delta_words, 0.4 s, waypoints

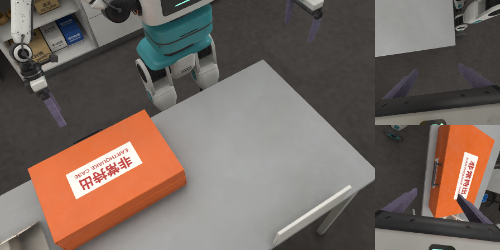R -553 1017 739, 22 91 -36, 46 -42 -78, 128. L 374 1008 1111, 1 100 0, -51 0 86, 128. Base. Camera 1253, -7 83 55, 100 8 0

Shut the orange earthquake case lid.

done
